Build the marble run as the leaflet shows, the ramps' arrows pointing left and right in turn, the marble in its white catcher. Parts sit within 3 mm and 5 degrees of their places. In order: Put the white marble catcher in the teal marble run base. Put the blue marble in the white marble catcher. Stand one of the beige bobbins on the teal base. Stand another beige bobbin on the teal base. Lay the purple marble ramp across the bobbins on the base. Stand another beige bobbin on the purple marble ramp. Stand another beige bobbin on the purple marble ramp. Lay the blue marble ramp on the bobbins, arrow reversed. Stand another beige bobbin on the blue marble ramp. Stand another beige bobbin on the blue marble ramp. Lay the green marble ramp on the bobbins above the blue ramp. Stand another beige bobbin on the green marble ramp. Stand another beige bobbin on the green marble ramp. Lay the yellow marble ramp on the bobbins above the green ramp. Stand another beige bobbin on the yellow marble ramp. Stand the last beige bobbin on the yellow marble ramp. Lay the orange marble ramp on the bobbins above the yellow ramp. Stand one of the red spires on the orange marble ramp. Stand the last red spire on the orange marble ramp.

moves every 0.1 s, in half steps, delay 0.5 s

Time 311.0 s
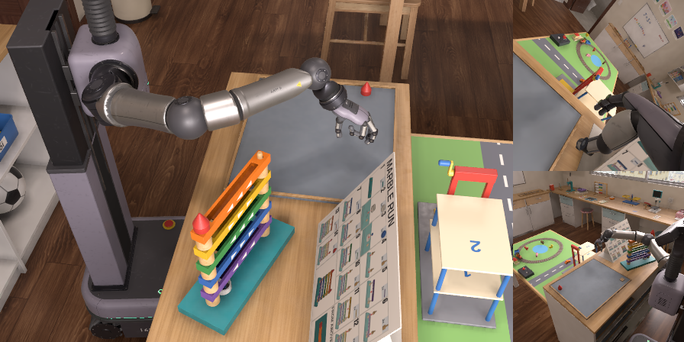C545 R553743516500600501597500474054t513506605i520573605m505573605r491534556e460702491

R508532511
hold
hold
hold
hold
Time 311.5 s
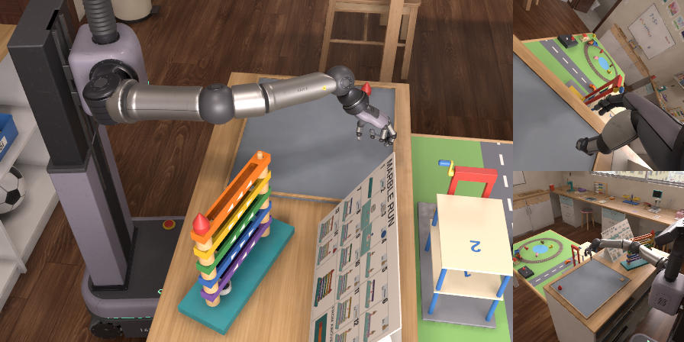C545 R565758529500600500597500475054t513506605i520573605m505573605r491534556e470711511

hold
hold
R496498499
hold
hold
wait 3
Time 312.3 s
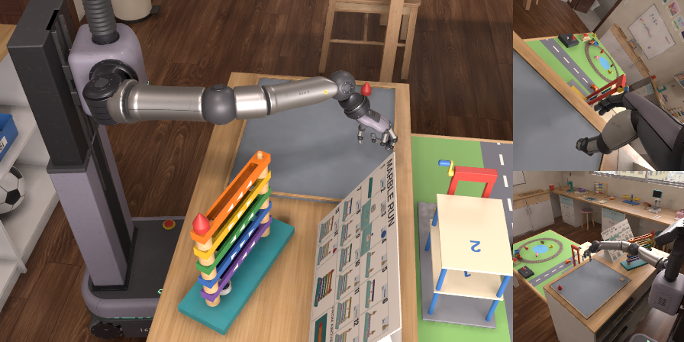C545 R565760529500600500597500475054t513506605i520573605m505573605r491534556e470712511

B501504502
B502515507
B504529515
R498496512 B506542522
B508552526
B509558529
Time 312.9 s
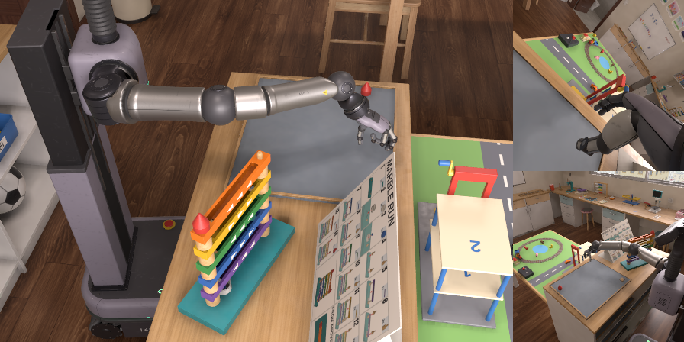C545 R565760529500600500597500476054t513506605i520573605m505573605r491534556e471712512

B509560530
B508557530
B507551526
B506542522
B504530515
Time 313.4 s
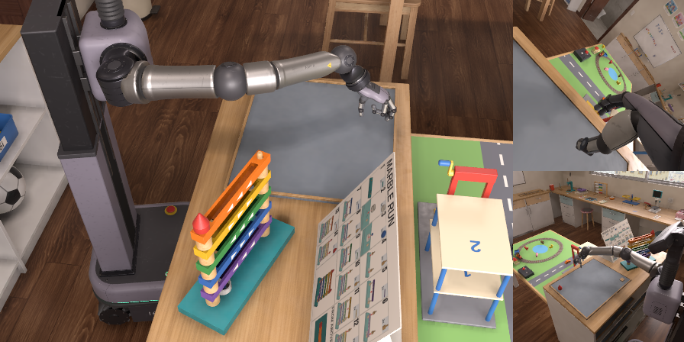C545 R570760567500600500599500484054t513506605i520573605m505573605r491534556e477712542

B502515508
hold
hold
hold
hold
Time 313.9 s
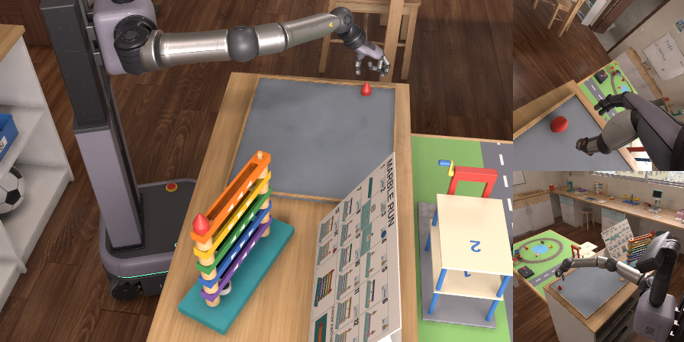C545 R572760610500600499600500492054t513506605i520573605m505573605r491534556e482712575

hold
hold
hold
R498500502i500499500m500499500
R497514504t500504500i500495500m500495500
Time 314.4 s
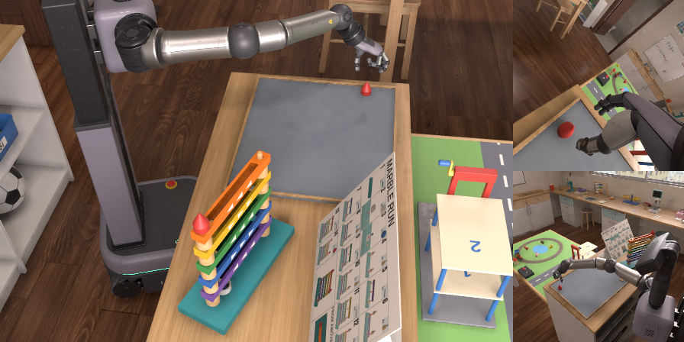C545 R572760610500600500600500493054t513506605i520573605m505573605r491534556e482712576

R499532506i500495500
R499552504t500504500m500496500
R499566504
R500570502t500510499i500495500m500495499r500500498
R498570502t500502500i500498500m500498500r500499500
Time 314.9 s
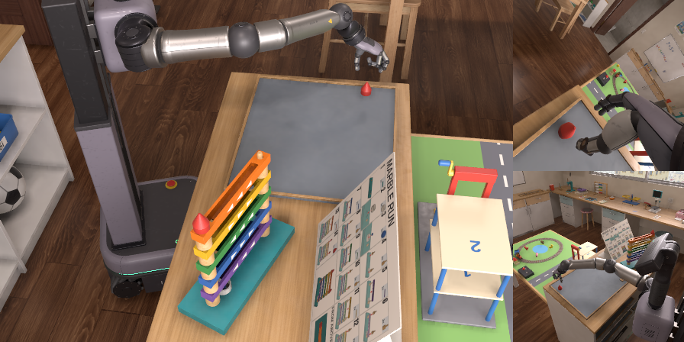C545 R572761611500600500600500493052t513507605i520571605m505571605r491534556e482712577

R498558500i500501500m500501500
R498544502i500502500r500500501
R498526502t500498500
R498510502
hold
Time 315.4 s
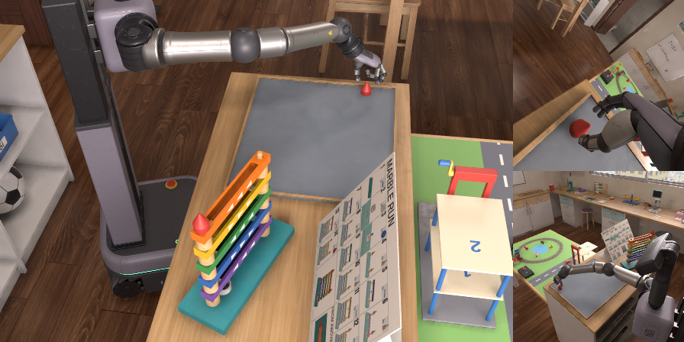C545 R572775611500600500600500493038t513515604i520565605m505565605r491534555e482718579

hold
hold
Rt501512500i498493501m498492501
hold
Ri498492500m498492500
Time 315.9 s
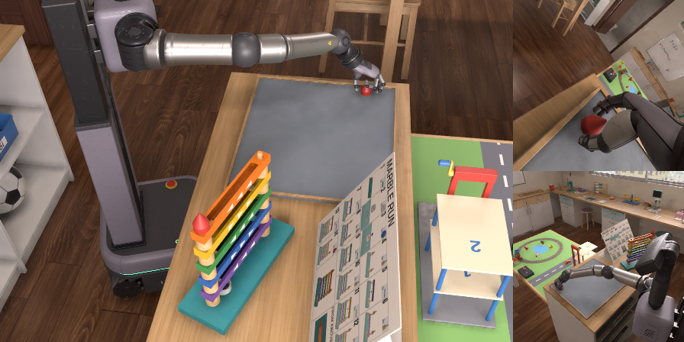C545 R572781611500600500600500493043t513512605i520567605m505567605r491534556e482722580

Ri499492499m500493499
Rt501505499i500490498m500491498
Rt501508499i500489498m500490498
Rt501513497i500488497m500490497
Rt501517496i499488497m501490497
Rt501520495i499488496
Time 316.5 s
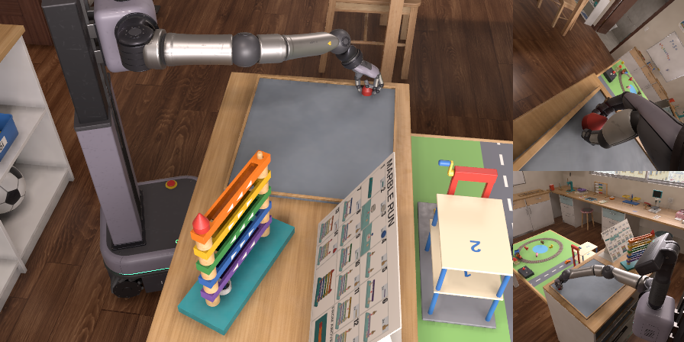C545 R572781611500600500600500493026t514521605i518560606m503560606r491534556e482722580

Rt501523495m501493497
hold
hold
hold
R498482502
